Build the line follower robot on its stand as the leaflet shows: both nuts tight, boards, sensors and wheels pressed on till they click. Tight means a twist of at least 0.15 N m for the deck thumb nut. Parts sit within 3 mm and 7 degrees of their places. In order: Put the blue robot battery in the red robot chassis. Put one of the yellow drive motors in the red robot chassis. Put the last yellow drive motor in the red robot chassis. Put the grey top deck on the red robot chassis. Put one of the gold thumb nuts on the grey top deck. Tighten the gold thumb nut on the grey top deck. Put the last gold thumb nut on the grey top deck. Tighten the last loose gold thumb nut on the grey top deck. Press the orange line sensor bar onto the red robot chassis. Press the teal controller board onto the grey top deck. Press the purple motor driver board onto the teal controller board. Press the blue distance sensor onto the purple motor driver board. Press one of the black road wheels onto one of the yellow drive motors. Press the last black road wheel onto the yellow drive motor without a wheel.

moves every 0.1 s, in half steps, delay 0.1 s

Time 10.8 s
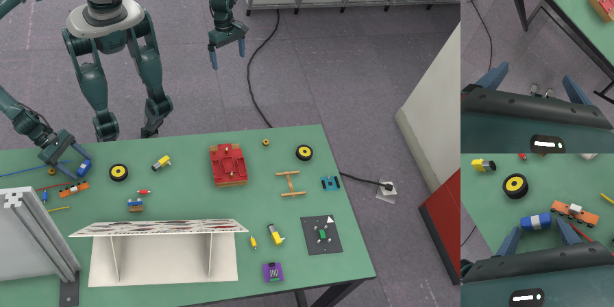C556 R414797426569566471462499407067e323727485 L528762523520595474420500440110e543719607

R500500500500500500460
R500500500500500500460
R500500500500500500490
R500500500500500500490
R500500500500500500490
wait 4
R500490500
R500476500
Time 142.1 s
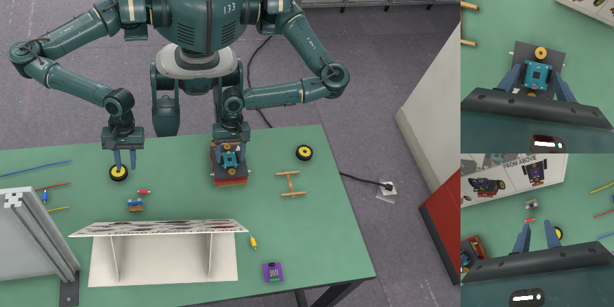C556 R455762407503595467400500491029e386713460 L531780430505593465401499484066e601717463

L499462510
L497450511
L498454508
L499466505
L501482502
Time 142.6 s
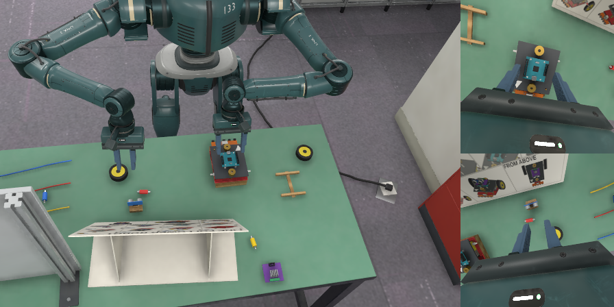C556 R455762407503595467400500491029e386713460 L530770432505593465401499484066e602712463

L500494500
L500500500
hold
B500500499
B500500493
B499500481
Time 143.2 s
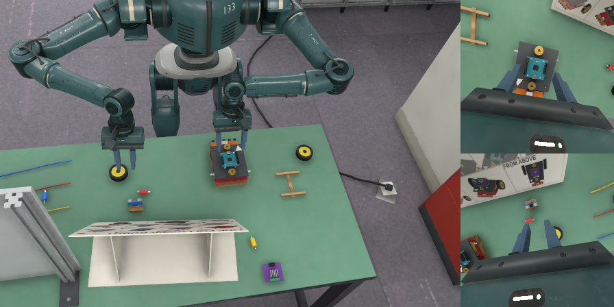C556 R453762408502595467400500493029e386713461 L529768432505593465401499485066e601711462

B499499467
B499499454
B499499444
B498499435
B498498429
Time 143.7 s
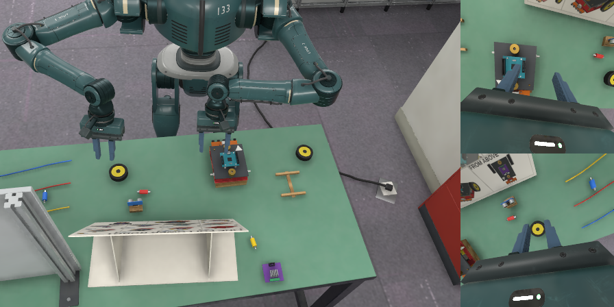C556 R432762418497595468400500510029e375713483 L512768429499594465400499502066e587711446

B497498425
B497499425
B498499427
B498499432
B498499437
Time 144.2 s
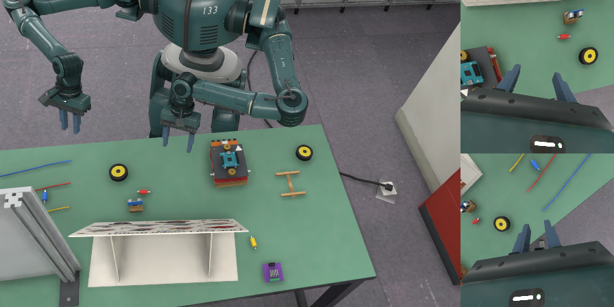C556 R404762443488595470407500536029e366713521 L483768432489594466404499529066e560711427

B499499446
B499499458
B499499471
R500500500 B499500484
hold
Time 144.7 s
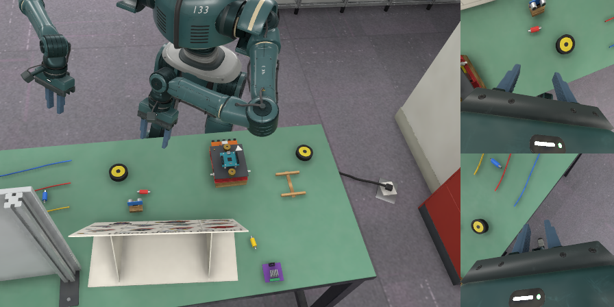C556 R392762458484595472413500549029e366713540 L469768436485593468409500542066e545711421

hold
hold
hold
hold
L518500499501498502473
L542502497504496502500
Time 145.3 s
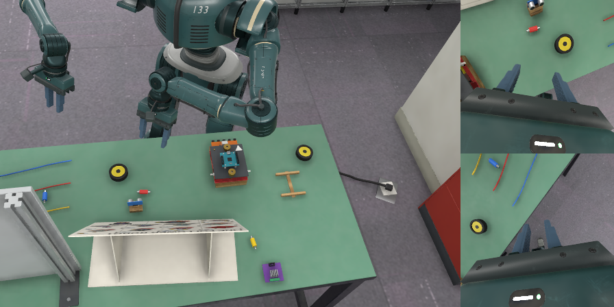C556 R392762458484595472413500549029e366713540 L469768436484593468409499542066e546711421

L577502493506492503500
L603502487506488503500
L620498475503486501500
L624494463501486497500e638482543
L623492450500484496500e631474556
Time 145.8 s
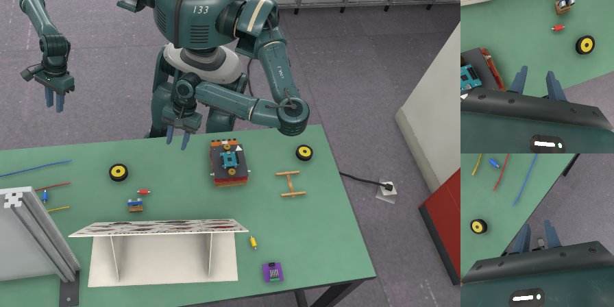C556 R392762458484595472413500549029e366713540 L494768431485594470406496533039e577710426

L621490438500482496500e624472567
L613492428500484496500
L609494421500484496500
L601496415500484496500
L599500407500484496500
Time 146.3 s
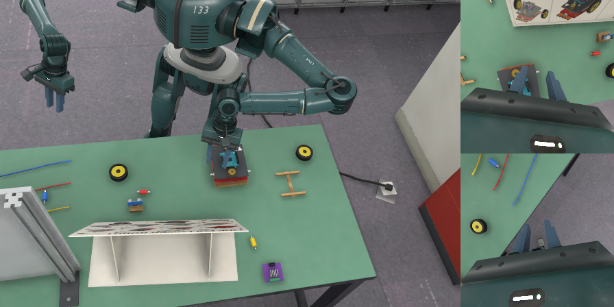C556 R392762458484595472413500549029e366713540 L525766413493595468402499519039e603705445

L588506401498484497500
L583510395498484497500
L575516393496484498500
L570522389495484499500
L563530385493484500500e478502473
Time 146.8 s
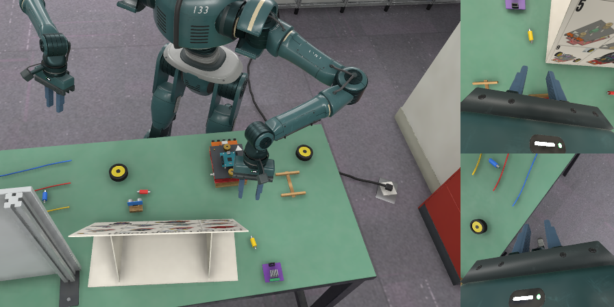C556 R392762458484595472413500549029e366713540 L547768385500594466400501504039e606706447

L558536384493484500500
L548540387491486501500
L542546393492486502500
L530538411494488501500
L519528436496492500500
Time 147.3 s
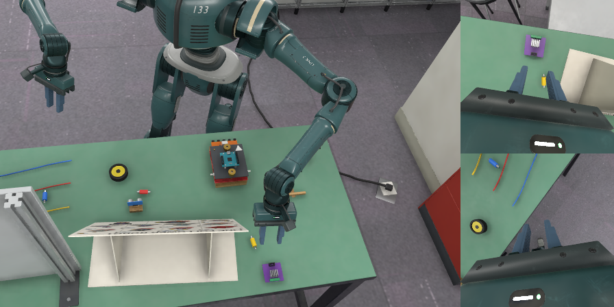C556 R392762458484595472413500549029e366713540 L561778355504592462400500490039e596709438

L507518464
L501508486497498499500
L497502495
hold
hold
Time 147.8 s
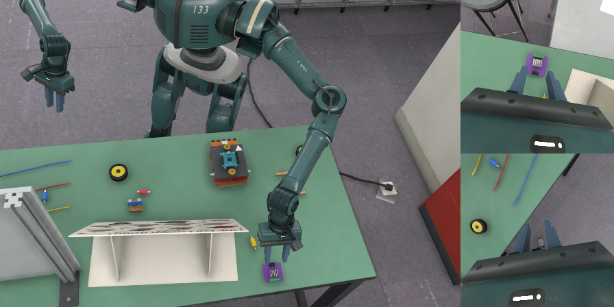C556 R392762458484595472413500549029e366713540 L563781348505592460401500487039e592711435

hold
hold
L501514495
L502530487500498500500
L503542482
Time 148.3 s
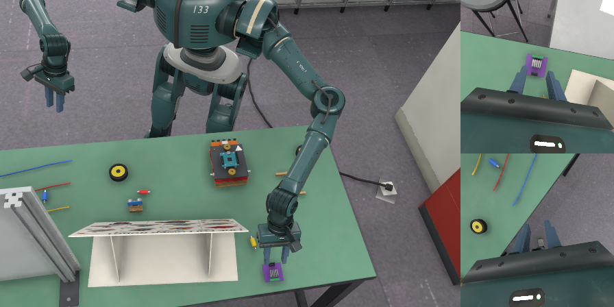C556 R392762458484595472413500549029e366713540 L563785347505592460401500487039e590712434

L502546480500498500500
L503542482
L503532485
L501518490
L501508497
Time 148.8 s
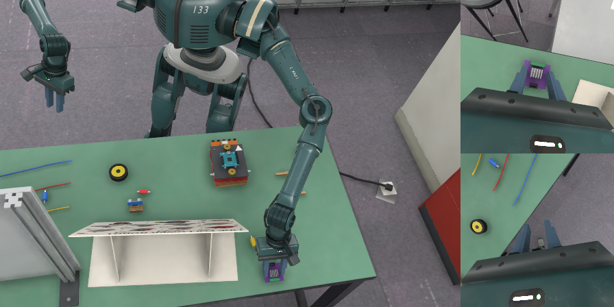C556 R392762458484595472413500549029e366713540 L564794342506592460401500486039e583718431

hold
hold
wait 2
L500500500500500500461
hold
hold
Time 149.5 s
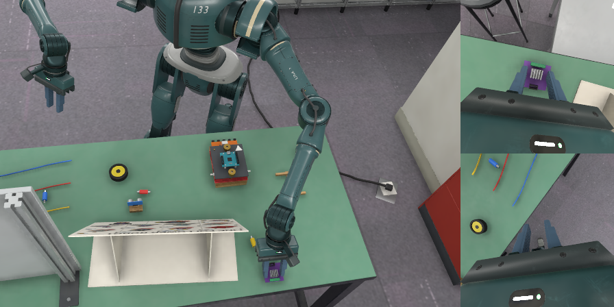C556 R392762458484595472413500549029e366713540 L564794342506592460401500486028e583718431

hold
hold
hold
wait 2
L500490500
L500478500
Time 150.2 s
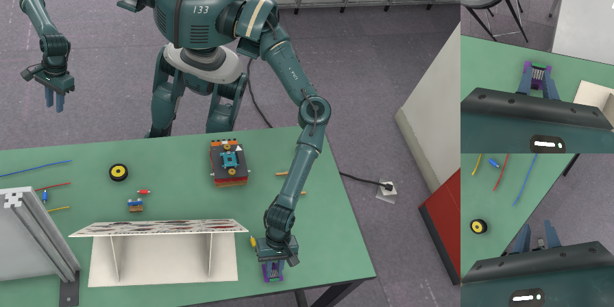C556 R392762458484595472413500549029e366713540 L564794342506592460401500486021e584717431

L500456500
L499442498
L499444498
L500460500
L500480500
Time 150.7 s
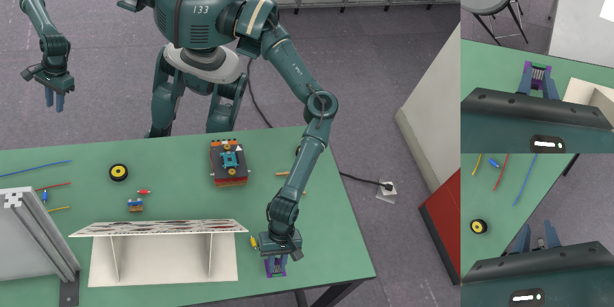C556 R392762458484595472413500549029e366713540 L564781342506592460401500486021e587712432

hold
L500500500
hold
B500500501
B499500507
B496499519
B493497533
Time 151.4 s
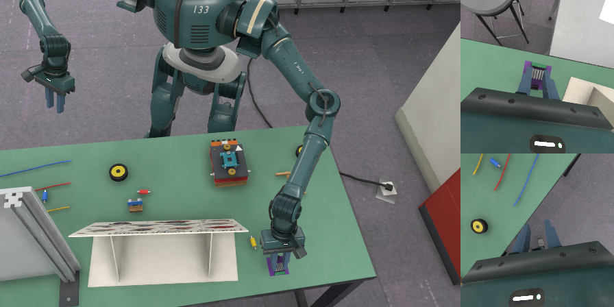C556 R394763456485595471412500547029e366713538 L568781344507592460401500483021e590712435

B491496546
B489495557
B487495566
B485494572
B485494574
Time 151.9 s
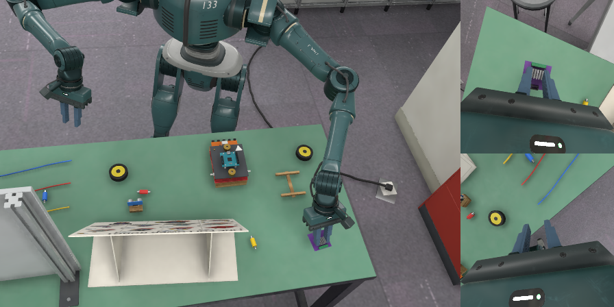C556 R416762440492595468403500524029e368713515 L612781375516592463408500460021e609712464

B485494575
B486494574
B487494569
B488495561
B490496551
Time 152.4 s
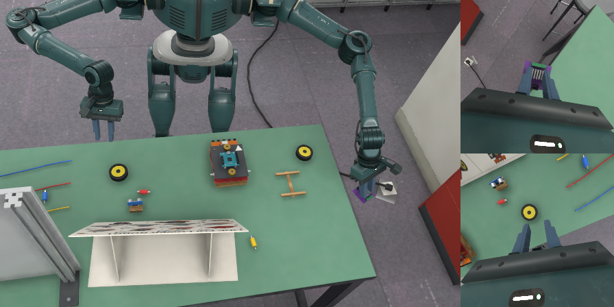C556 R439762430499595467400500501029e376713489 L646781412524592468420500440021e623712502

B492497540
B494498528
B497499514
hold
hold
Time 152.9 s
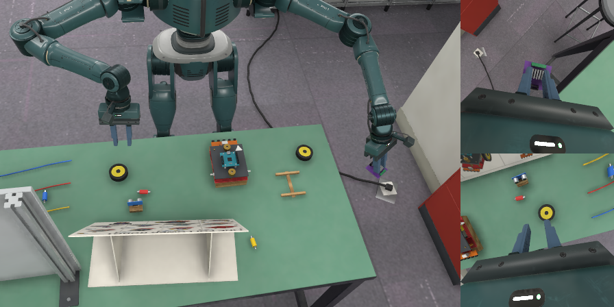C556 R449762428502595467400500492029e381713481 L656781429527592470426500433021e625712516

hold
hold
L482498501500502500500
L458496499501506502500
L423492498501510502500
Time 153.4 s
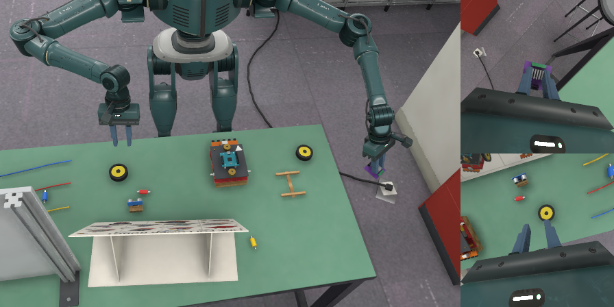C556 R449762428502595467400500492029e381713481 L652780428526592470425500434021e626712517

L393488499500514504500
L378484501500516504500
L369482501501518506500
L363482498503518505500
L363482498503518505500e492492477
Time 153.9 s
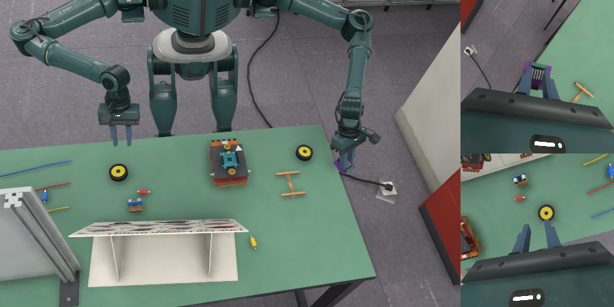C556 R449762428502595467400500492029e381713481 L619776429518593467416497446021e626710519

L366482499500518504500e490494474
L366482499500520504500e486494467
L366484499501520506500
L367486498501518506500
L364486500501518506500
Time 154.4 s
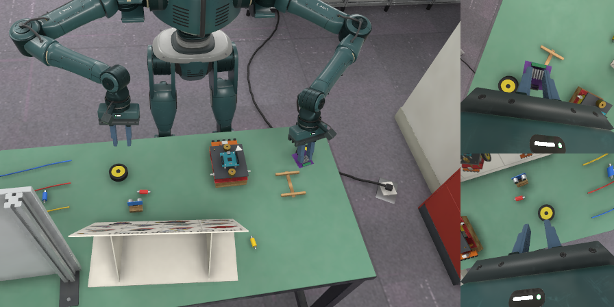C556 R449762428502595467400500492029e381713481 L583772429508594466408494462021e621710509

L367488500500518504500
L364490500499518503500e455502438
L368494499497518499500e446500434
L370498498497516495500e434502429
L380502500495514491500e426504432
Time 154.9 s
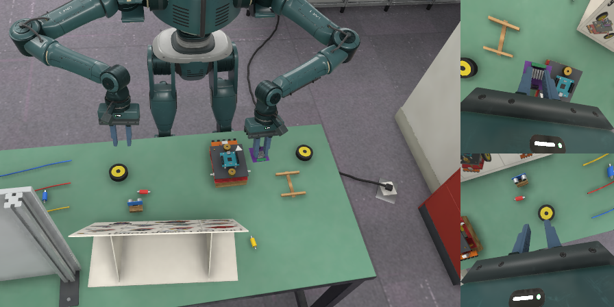C556 R449762428502595467400500492029e381713481 L547770429503593464403494477021e608711491

L402502498494512490500
L432502498495508491500
L462502499497504495500
L484502500
hold
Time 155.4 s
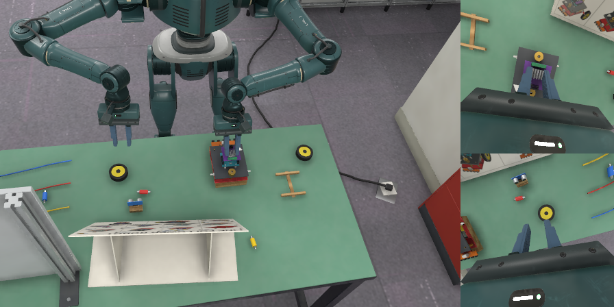C556 R449762428502595467400500492029e381713481 L531770429506592460401500483021e595711482

hold
L500500500
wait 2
L500506500
L499512503499500498500
L499516503
L501516502
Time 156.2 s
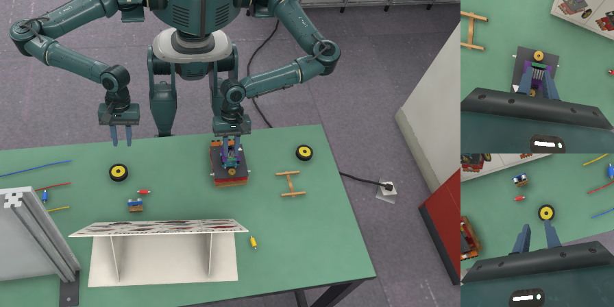C556 R449762428503595467400500492029e381713481 L531773430507591460401500483021e595712482

L500516500
L500514500
L500516500
L500518500
L500514500
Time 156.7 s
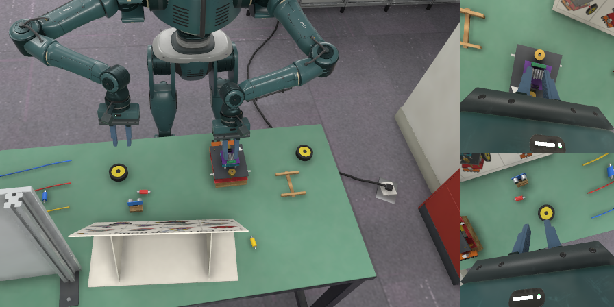C556 R449762428502595467400500492029e381713481 L531777430507591460401500483021e595715482

hold
hold
L500504500
L500502500500500500514
L500500500498500501511
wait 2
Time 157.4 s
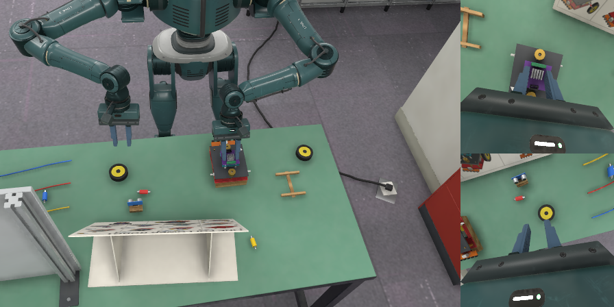C556 R449763428503595468400500492029e381713481 L531777430507591460401500483032e595715482

hold
L500500500
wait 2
R505508485500498500533 L499492505
R512518468 L499480510
R520532442497494499500 L504466516501500502500
R528544420496492500500 L516458523505500504500
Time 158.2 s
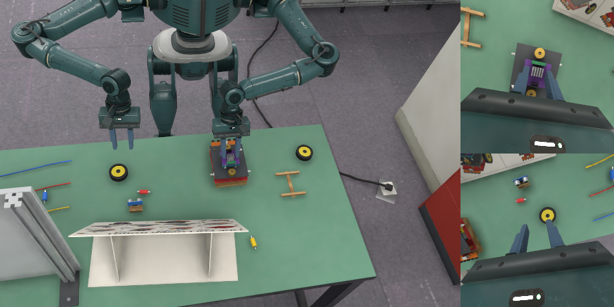C556 R450765423503594467400500491045e384715478 L531774431507591459401500483032e596713483

R531552406496492500500 L547462533508498509500
R534552407495490499500 L577472539510498513500
R527542422495492499500 L604480542509496508500e588480581
R518530443495494499500 L623486545507494500500e586478594
R510516469 L630488546504492495500e576480600
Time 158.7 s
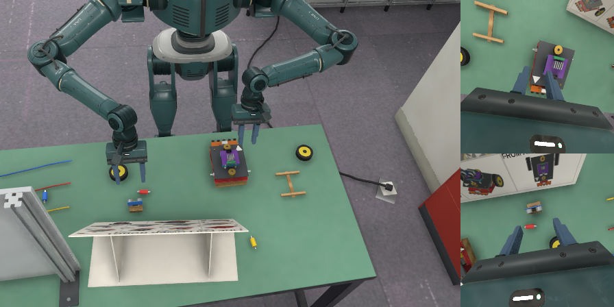C556 R458777400506593464401500483062e397722468 L550766441501594465402494481032e616708500

R505506488 L629488544505492493500
L614488538505494493500
L594490531503494494500
L562494520
L534498511501496497500
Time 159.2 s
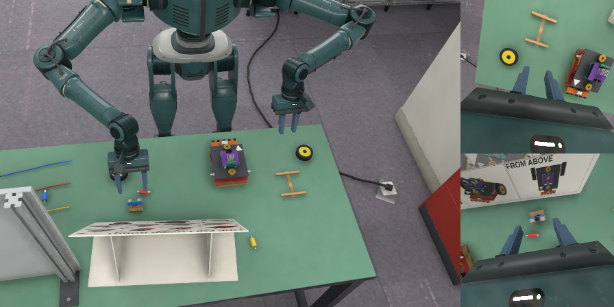C556 R459779398507593463402500482062e398722467 L580763451508595468403499475032e628705522

L514500504
hold
hold
hold
R503514494
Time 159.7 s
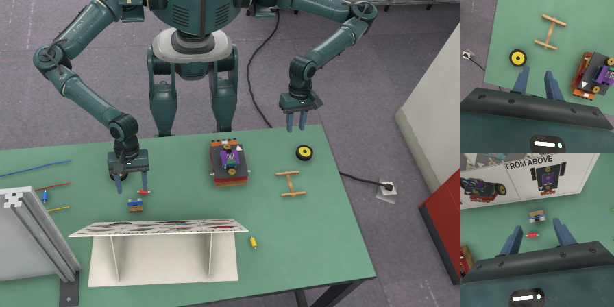C556 R459779398507593463402500482062e398722467 L582763451509595469404500474032e629705524

R505530488
R506542483
R505544481
R504542484
R504534486
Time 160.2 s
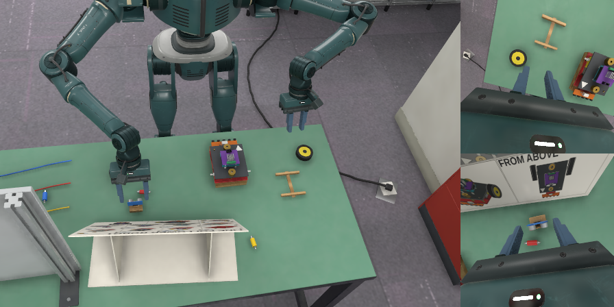C556 R460789394507593463402500482062e403726466 L582763451509595469404500473032e629705523

R502518492
R501508497
hold
hold
hold
R500500500500500500460
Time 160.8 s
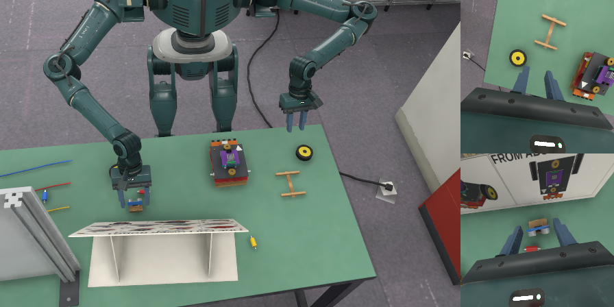C556 R460791392507593463402500482062e404728465 L582763451509595469404500474032e629705523

R500500500500500500460
R500500500500500500460
R500500500500500500460
R500500500500500500490
R500500500500500500490
